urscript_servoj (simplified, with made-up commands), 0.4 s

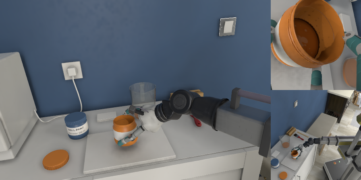R joints -77 82 82 25 -38 44, 169 792 73, -8 83 -56, 95 23 22, 78, tips 0 -72 149, 33 22 150, -24 16 153. Torso joints 570. Camera -285 402 461, 73 56 -38, 58 -81 -8
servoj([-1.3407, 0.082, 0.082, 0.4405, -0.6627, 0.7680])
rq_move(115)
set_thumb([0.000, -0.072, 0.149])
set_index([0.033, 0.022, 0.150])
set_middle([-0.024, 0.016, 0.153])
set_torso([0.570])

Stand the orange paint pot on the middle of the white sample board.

servoj([-1.3393, 0.081, 0.081, 0.4582, -0.6482, 0.7541])
rq_move(141)
set_thumb([0.000, -0.056, 0.152])
set_index([0.025, 0.012, 0.148])
set_middle([-0.018, 0.004, 0.150])
set_torso([0.541])
